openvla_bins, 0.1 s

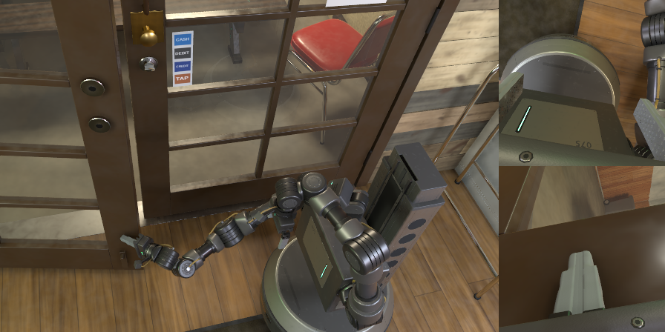R -502 292 1975, -89 -32 34, -3 -68 -73, 0. L 89 211 1621, -13 62 77, -26 -77 58, 110. Camera 2104, 11 -61 -78

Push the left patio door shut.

127 119 138 127 130 126 1 128 128 128 128 128 128 255
